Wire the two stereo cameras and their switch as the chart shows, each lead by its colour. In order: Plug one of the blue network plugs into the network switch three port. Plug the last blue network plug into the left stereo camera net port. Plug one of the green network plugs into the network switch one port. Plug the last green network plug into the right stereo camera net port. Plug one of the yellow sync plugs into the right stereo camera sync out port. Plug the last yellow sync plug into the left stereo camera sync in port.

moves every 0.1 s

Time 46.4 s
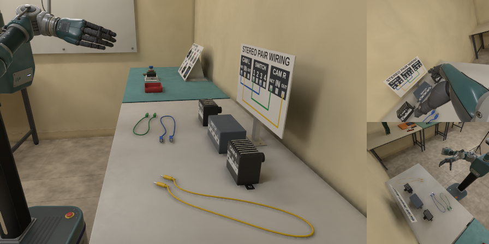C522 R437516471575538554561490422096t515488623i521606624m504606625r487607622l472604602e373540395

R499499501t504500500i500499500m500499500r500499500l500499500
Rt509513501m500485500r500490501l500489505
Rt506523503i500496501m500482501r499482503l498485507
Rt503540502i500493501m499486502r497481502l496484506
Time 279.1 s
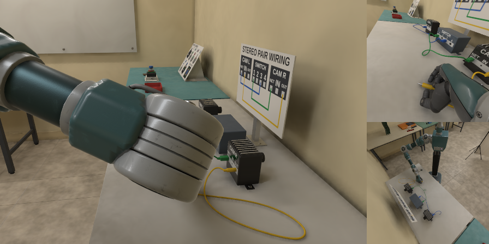C522 R488620420464589529554495584012t518528605i517566608m506543574r490540566l478539560e496535316

hold
Rt499501502i501497500
Rt499504501i500495500
Ri500495500
Rt499503501i500495500
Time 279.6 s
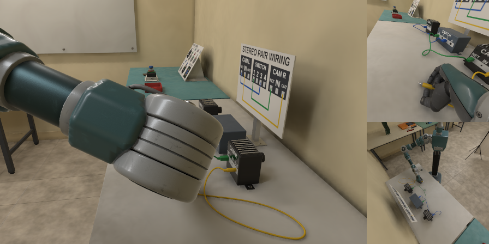C522 R488620420463589528554495584006t519531605i518562608m506543574r490540566l478539560e496535316

Rt499502501i501495500
Ri501495500
Rt499502502i501495500
Rt499503502i500497500
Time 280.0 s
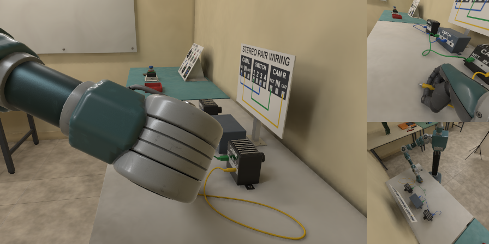C522 R488620420464589529554495584002t519533605i519557608m506543574r490540566l478539560e496535316

Rt499503499i500496497
Rt500511495i502488492m500500498r500500498l501501498
Rt501519489i504481486m500500497r500500497
Rt501520488i504480485m500500497r500500497l501500497
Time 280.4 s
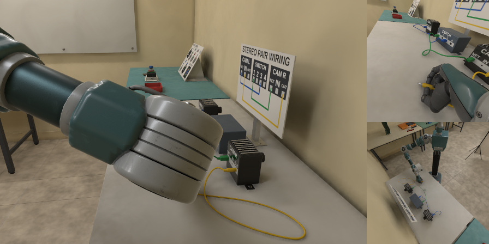C522 R488620420463589529554495584000t519535605i520556608m506543571r490540564l479540558e496535316

Rt501522488i502479485m500500497r500500497l501500497
Rt501521488i504479485m500500497r500500497
Rm500500497r500500497l500500498
Rm500500497r500500497l500500498
hold
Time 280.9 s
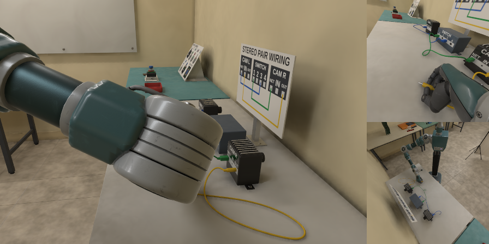C522 R488620420464589529554495584000t519535605i519555608m506544568r490540560l479539555e496535316

R499501499t501521487m500500497r500501497l500501498
R499491499
R499479500
R498466504t502520488i505480486m500501498r499501499l500501498
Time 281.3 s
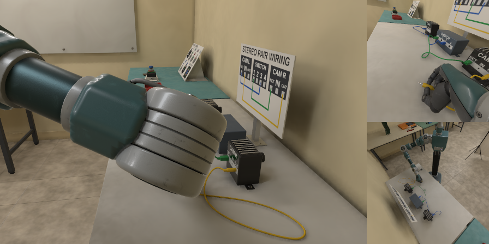C522 R488615420464589528554495584000t519535606i519555608m507544564r490541557l479540552e497533315

R496461507t501516491i503484490m500501498r499501498
R496465508t501512494i503488493m500501498l500501498
R497474507t500511494i502489493m500501498r500501499l500501499
R498486504t500510494i502490494m500501499r500502499
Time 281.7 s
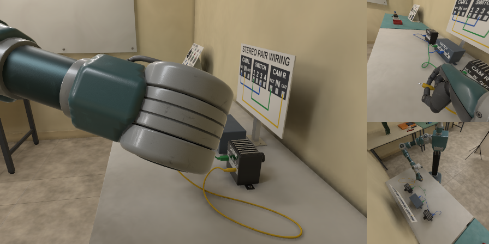C522 R488602423464589529554495584001t518535606i520555608m507545562r490542555l478542550e498526315

Rr500501500
R498499500m500500501
hold
hold
B502504500
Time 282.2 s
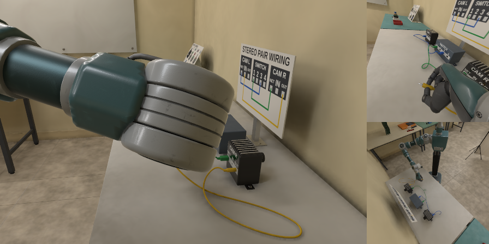C522 R488601424464589528554495584001t518535606i519555608m507545562r490543555l478542550e498525315

B507509500
B513516500
B519522501
B525528501
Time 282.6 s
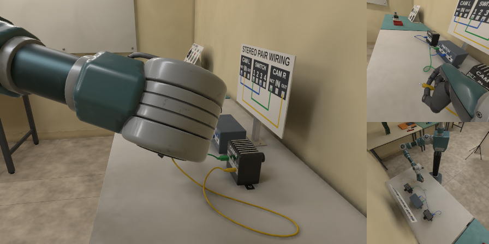C522 R486601431464589529554495584001t518535606i519555608m507545562r490543555l478542550e497525322

B530534501
B534539500
B537543500
B540546501
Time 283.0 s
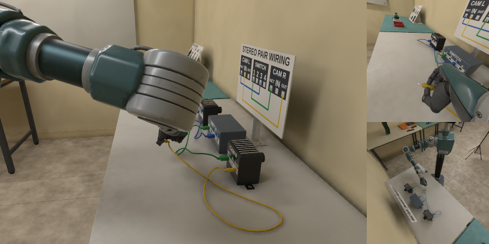C522 R483601449464589528554495584001t518535606i519555608m507545562r490543555l478542550e494525343

B543550501
B545552501
B547554501
B548555501
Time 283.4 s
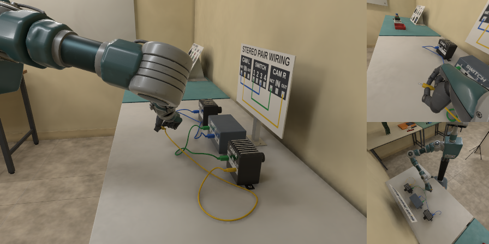C522 R478601481463589528553495584001t518535606i519555608m507545562r490543555l478542550e489525372

Rt502511494i502491495l500500501 B548556501
B547555501
B546553501
B544551500
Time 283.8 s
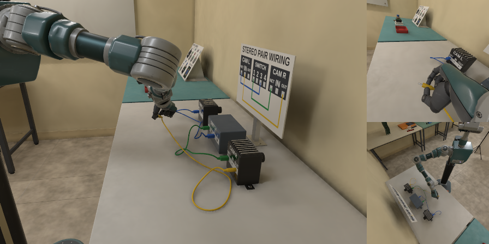C522 R472601511463589528553495585001t519535606i520555608m507545562r490543556l478542551e484525402

B542548500
B539545501
B535541501
B531536501
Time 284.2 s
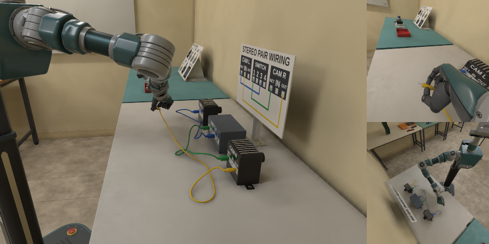C522 R468601536463589528553495585001t519535606i520555608m507545562r490543556l478542551e480525427

B527530500
B522525500
B516519500
B511513500
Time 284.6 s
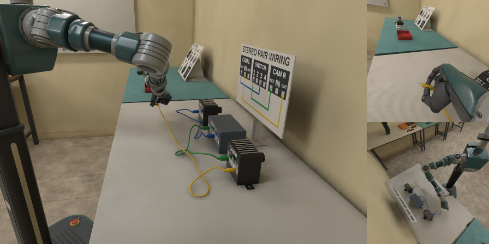C522 R465601551463589528553495585001t519535606i520555608m507545562r490543556l478542551e477525442

hold
hold
hold
hold
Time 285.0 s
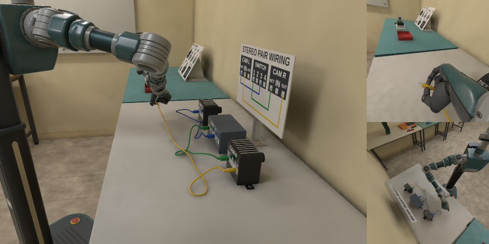C522 R465601552463589528553495585001t519535606i520555608m507545562r490543556l478542551e477525444

hold
hold
hold
hold
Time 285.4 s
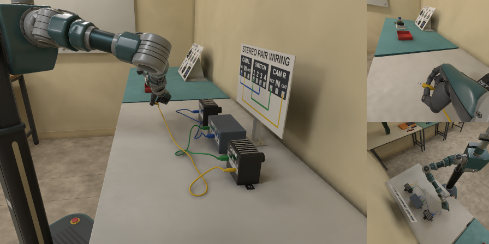C522 R465601553463589528553495585001t519535606i520555608m507545562r490543556l478542551e477525444

R501498498499504500500
R504496496499508500500t502511493
R506494494498513500500
R508493493498516501500
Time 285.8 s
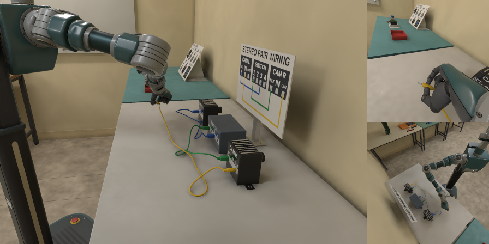C522 R467600552465589530559496580001t519535606i520555608m507545562r490543556l478542551e476526442

R509493493498518501500
R509494494497519501500
R508495495497519501500t501512493i501490495
R507496495497519501500
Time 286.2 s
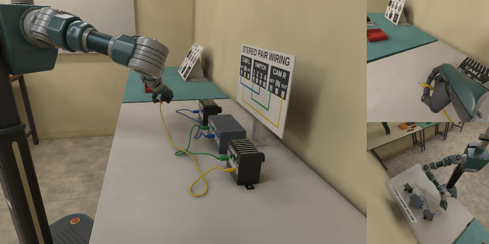C522 R472598549474590535581501559001t520535606i520556609m507545562r490543556l478542551e475528440

R507496495498519501500t501511493
R506497495498519502500i499490494
R507497495498519502500
R506498495498519502500
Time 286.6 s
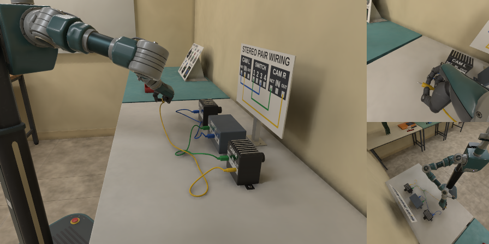C522 R476596547482590539594504534001t520535605i520556609m507545562r490543556l478542551e475530441

R506498495498519502500
R506498495498519502500t501513492i501488493
R506498495498518502500t501511494i500490495e502502511
R506499496498518503500t501513492i501488493
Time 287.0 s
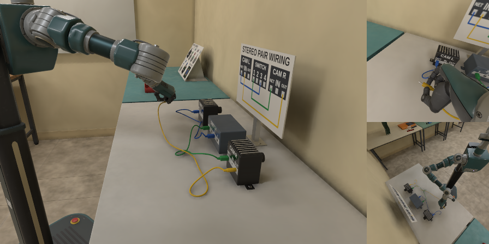C522 R479596545490591540599508508000t520535605i518555609m507545562r490543556l478542551e475532445

R506499496498519503500i502490494l501500500
R505500496499519503500t501511494i502491495
R506499496499519502500i500490494
R506500496499519503500i501491495
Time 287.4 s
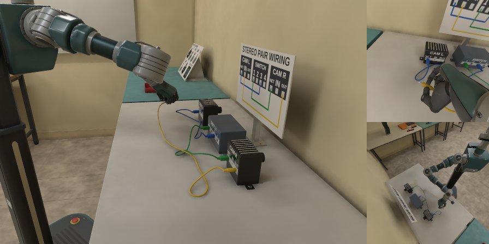C522 R483596543497591540597512480001t520535605i520556609m507545562r490543556l478542551e476534450

R506500496499519503500
R506500496499519503500
R506500495500519503500
R506500496500519503500
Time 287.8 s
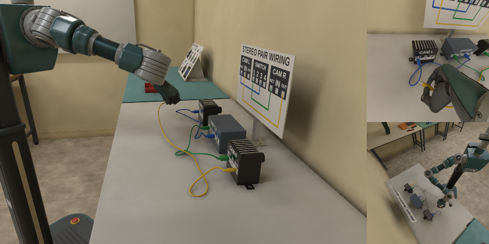C522 R486596541503592539589515457000t520535605i518556609m507545562r490543556l478542551e476536454

R506501495500519503500
R506501496500518503500
R506502496501519502500
R506503496501519502500
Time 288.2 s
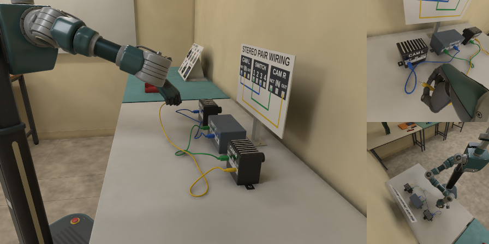C522 R489597539511592538571519432000t520535605i518556609m507545562r490543556l478542551e476539458

R506503496501519503500
R506503496501519503500
R506505495501519502500
R507506495501518502500
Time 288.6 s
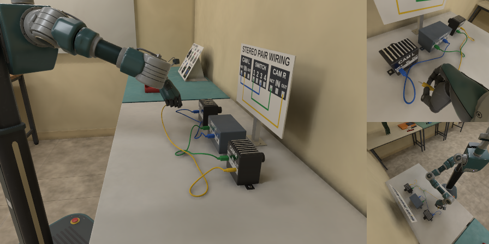C522 R493598538517592536551522417000t520535605i518556609m507545562r490543556l478542551e475541462

R507507496502518503500
R507507496502519502500
R507509496502519502500
R508510497502518502500
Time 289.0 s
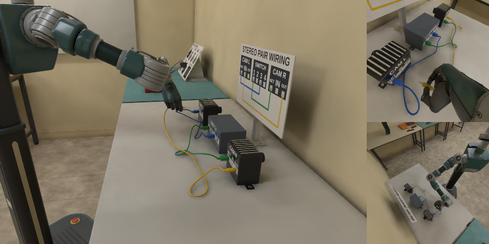C522 R497602536524592532523526406000t520535605i518556609m507545562r490543556l478542551e474544465

R511512497502514501500
R513513499502510500500
R513514501
R512512502500501500500
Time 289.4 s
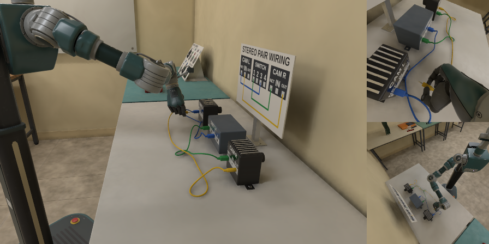C522 R502607535528591530508529405000t520535605i518556609m507545562r490543556l478542551e473546467

R507507502t500511494
R503502501
Rt499511495i503488493
hold
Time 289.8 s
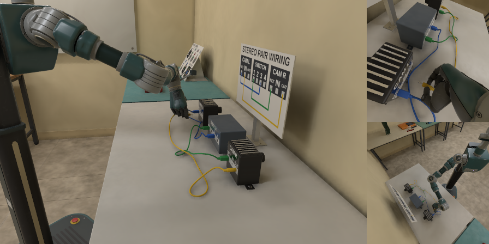C522 R505610536528591530508528404000t519535606i518556609m507545562r490543556l478542551e473547468

hold
hold
hold
R506499501500497498500
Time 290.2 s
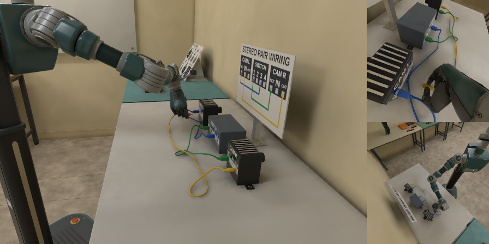C522 R505610536528591530508528404001t518535606i519555608m507545562r490543556l478542551e473546468

R513499501501494497500
R516499501501494497500
R514499501500495498500
R508499501
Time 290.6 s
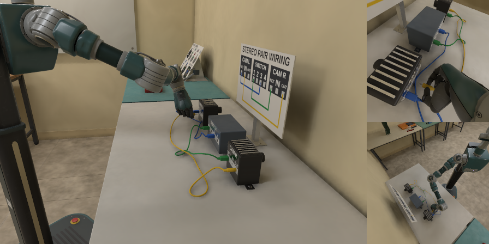C522 R510610536529590532516529406001t518535606i519555608m507545562r490543556l478542551e473545468

R503499501500499499500
hold
hold
hold
R501499500
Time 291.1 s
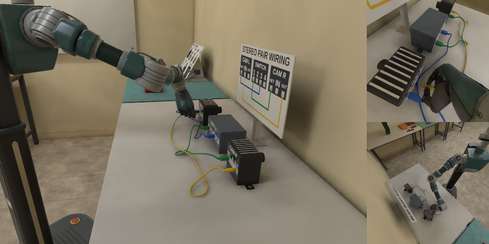C522 R512610537529590533518529406001t518535606i519555608m507545562r490543556l478542551e474545468

R503499500500501499500
R502499501501503496500
R500500501502505494500
R500500500501504495500
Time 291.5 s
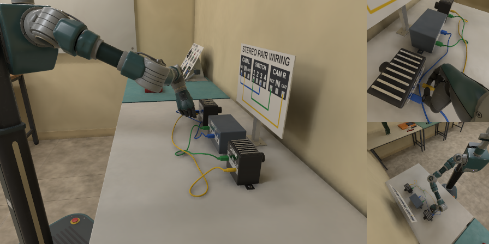C522 R514610537534588533515529406001t518535606i519555608m507545562r490543556l478542551e473546469

R502499500
R503499500
hold
R500499500
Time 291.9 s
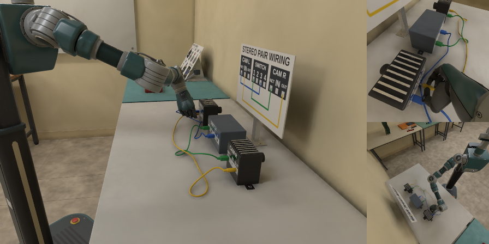C522 R515610537536587532514529405001t518535606i519555608m507545562r490543556l478542551e473546469

R501499500
hold
Rt501513493i503487492
Rt501515492i503485490
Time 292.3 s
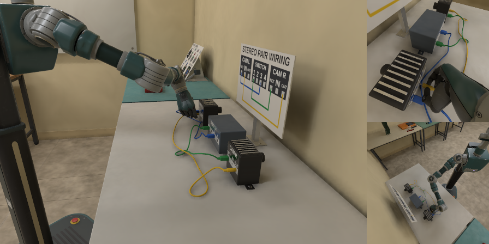C522 R515610537536587532514529405001t518535606i519555608m507545562r490543556l478542551e473546470

Rt502517490i504483488
Rt502520489i504481487
Rt503522487i505479485
R500498501t503523485i505478483
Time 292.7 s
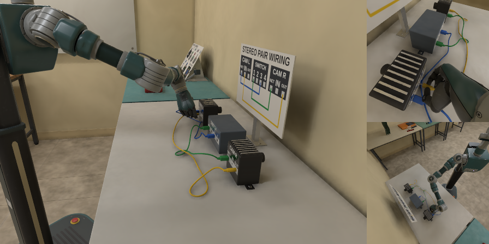C522 R515610537536587532514529405000t518535606i519555609m507545562r490543556l478542551e473546470

R503498501500500498500
R505497502501501497500
R507497502501501496500i506477482
R507497502501501497500
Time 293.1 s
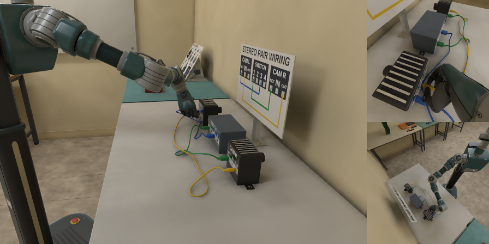C522 R517610537540586532515529405000t517536606i518555609m507545562r490543556l478542551e473546470

R508497502501501497500
R509497502
R509497502
R509497502
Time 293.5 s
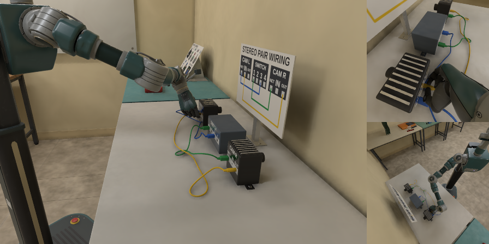C522 R518610538541585532514529405000t516536606i518556609m507545562r490543556l478542551e473546471

hold
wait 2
R502499501t503512493i503487492
R498498500t500499500i500499500
R494489499500500500500i500501500
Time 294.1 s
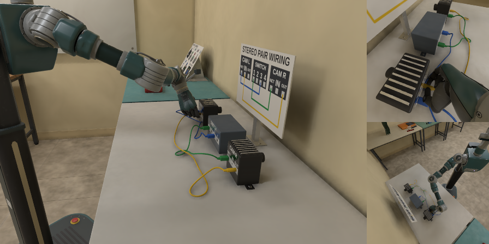C522 R518610538542585532514529405001t516535606i518556610m507545562r490543556l478542551e473546471

R490480498t500498500i500502500
R482473498t500498500i500502499
R476471497t500496500i499506499m500499502r500499502l500499501
R473472496t500491500i499510499m500498507r500498504l500498503e506486492
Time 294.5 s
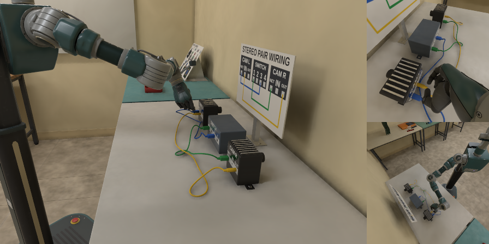C522 R511599537541585533514529405006t516531606i518561609m507545564r490542557l478542551e475543467

R473474495t500487501i498513499m500498507l501498506e507483493
R473474496t499483504i498515499m500499507r500499506l501499503e507482495
R472475496t498484510i498516507m500500505l500500502e507480497
R472475496t499486514i499517515r500500504l500500502e507478498
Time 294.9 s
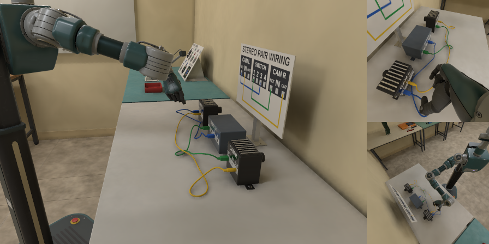C522 R500588535542585533515529405035t515512614i515581613m507543572r490541563l478540556e478535465

R472476496t502490513i499509514m500501502r500500502e507476499
R476479496t501496506i500503507r500500502e506478499
R482484497i500501502r500500502l500500502e504483501
R490491499t499500500
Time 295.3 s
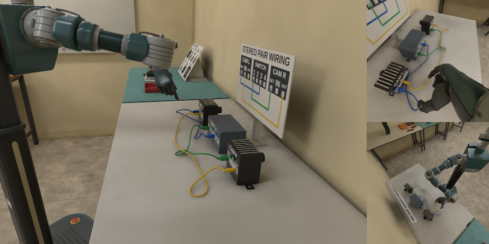C522 R492581534542585533515529405045t516506623i515588624m507544574r490541565l478540558e480526465

hold
R498500500l501499501
Rt500499500
hold
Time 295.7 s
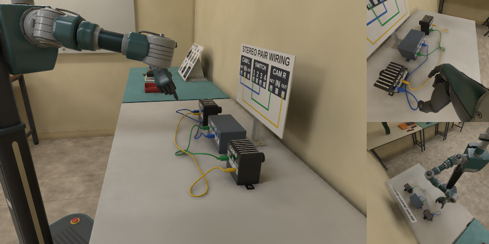C522 R491580534541585532514529405047t515505623i515589624m507544574r490541566l479539560e480526465

hold
hold
hold
hold
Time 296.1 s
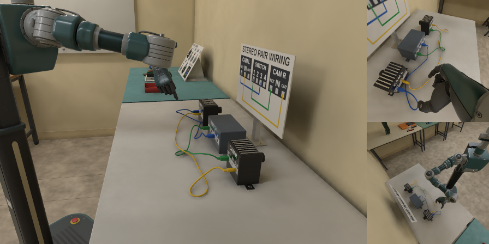C522 R491580534541585532514529405047t515504623i515589624m507544574r490541566l479539560e480526465

done
